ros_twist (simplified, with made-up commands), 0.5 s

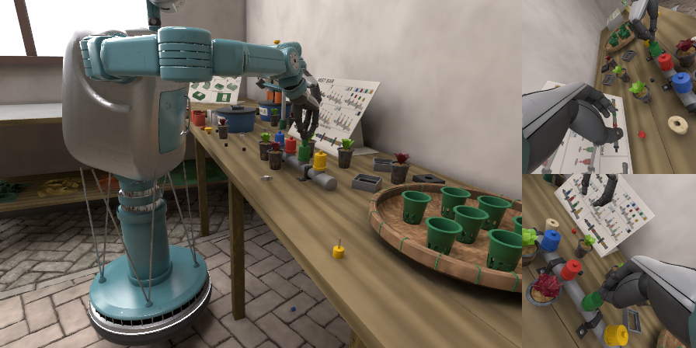R 582 -75 879, 1 1 -100, 68 73 1, 0, tips 15 45 123, 24 49 125, 5 47 123. L 583 221 920, 0 0 -100, -80 61 0, 32, tips 15 -24 124, 23 -70 125, 7 -70 125. Base. Camera 585 -961 1078, -14 93 -34, 99 15 1

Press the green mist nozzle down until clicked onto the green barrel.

right_twist: {linear: {x: -0.002, y: 0.000, z: 0.016}, angular: {x: 0.00, y: 0.00, z: 0.00}}
right_gripper: {position: 0.022}
right_thumb: {thumb_x: -0.004, thumb_y: -0.068, thumb_z: 0.017}
right_index: {index_x: 0.007, index_y: 0.047, index_z: 0.007}
right_middle: {middle_x: 0.003, middle_y: 0.048, middle_z: 0.009}
left_twist: {linear: {x: 0.000, y: 0.000, z: 0.000}, angular: {x: 0.00, y: 0.00, z: 0.00}}
left_gripper: {position: 0.031}
left_thumb: {thumb_x: 0.000, thumb_y: 0.000, thumb_z: 0.000}
left_index: {index_x: 0.000, index_y: 0.000, index_z: 0.000}
left_middle: {middle_x: 0.000, middle_y: 0.000, middle_z: 0.000}
cmd_vel: {linear: {x: 0.000, y: 0.000}, angular: {z: 0.000}}
